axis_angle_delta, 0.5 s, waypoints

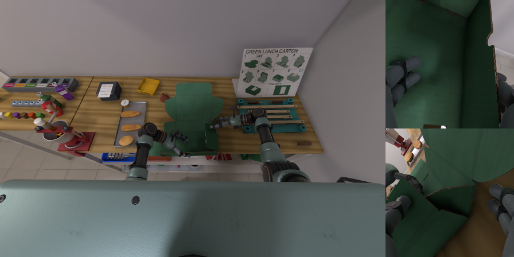R 516 -126 71, 9 88 -47, 67 -40 -62, 106, tips 0 -63 146, 12 60 147, -12 60 147. L 379 36 38, -9 -76 -65, -95 -13 28, 81, tips 0 51 146, 12 -46 147, -12 -49 145. Base. Head 1 62. Camera 115 0 760, 47 1 -88, 1 -100 0

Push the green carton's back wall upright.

right position: -0.1 0.0 -0.1; rotation: -0.80 0.11 -0.59 0.2; gripper: 10.3; thumb: 0.0 0.4 0.0; index: 0.0 0.0 0.0; middle: 0.0 0.0 0.0
left position: -0.7 0.0 -1.1; rotation: 0.04 0.99 -0.10 3.0; gripper: 8.1; thumb: 0.0 -0.2 -0.1; index: 0.0 0.0 0.0; middle: 0.0 0.0 0.2
